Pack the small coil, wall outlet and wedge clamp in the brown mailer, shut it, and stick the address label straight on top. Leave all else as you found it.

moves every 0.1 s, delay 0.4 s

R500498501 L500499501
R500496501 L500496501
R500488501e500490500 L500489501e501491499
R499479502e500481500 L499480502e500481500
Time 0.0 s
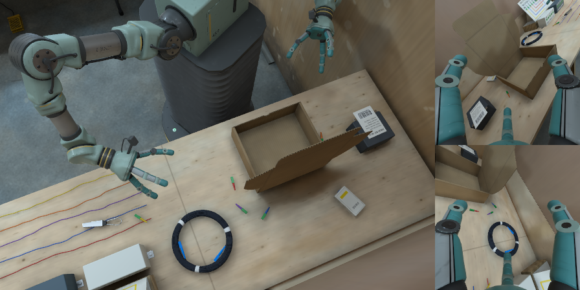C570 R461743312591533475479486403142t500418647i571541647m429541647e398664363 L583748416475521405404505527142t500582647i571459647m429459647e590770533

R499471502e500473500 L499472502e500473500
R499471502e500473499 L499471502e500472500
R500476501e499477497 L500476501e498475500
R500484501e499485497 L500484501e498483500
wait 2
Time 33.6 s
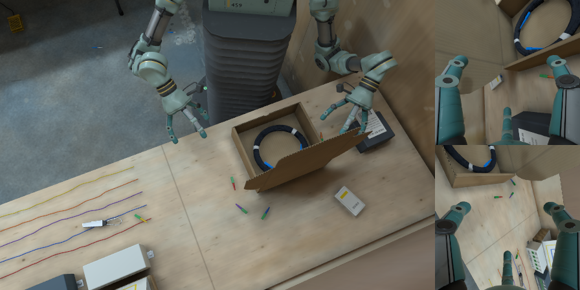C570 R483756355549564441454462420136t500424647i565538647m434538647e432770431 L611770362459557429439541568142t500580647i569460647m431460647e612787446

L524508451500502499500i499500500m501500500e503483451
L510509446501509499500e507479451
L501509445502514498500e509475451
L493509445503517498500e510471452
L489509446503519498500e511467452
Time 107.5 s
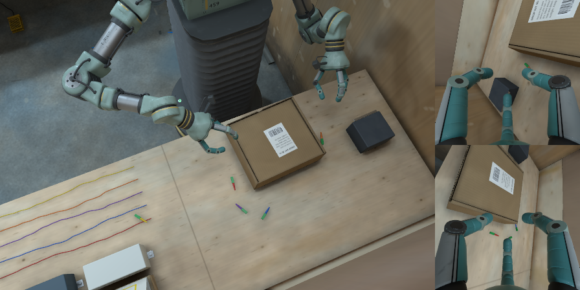C570 R509759348578561486514461409059t500462647i532518647m468519647e398727382 L601759387509562422410539521059t500537647i532481647m467481646e596780473

done
